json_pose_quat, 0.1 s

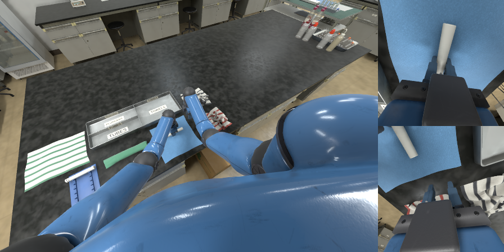R 612 -228 855, 0 -1 -100, 100 -1 0, 34. L 545 -73 794, 0 0 -100, -99 -15 0, 22. Base. Head -21 59. Camera 94 -25 1625, 48 -19 -86, -36 -93 0
{"right": {"position": [0.612, -0.228, 0.855], "rotation": [0.003, 0.712, 0.702, -0.001], "gripper": 0.034}, "left": {"position": [0.545, -0.073, 0.794], "rotation": [0.001, 0.757, -0.653, 0.002], "gripper": 0.022}, "base": [0.000, 0.000, 0.000], "head": [-0.372, 1.030]}

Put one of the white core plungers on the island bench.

{"left": {"position": [0.545, -0.073, 0.793], "rotation": [0.001, 0.756, -0.654, 0.002], "gripper": 0.032}}
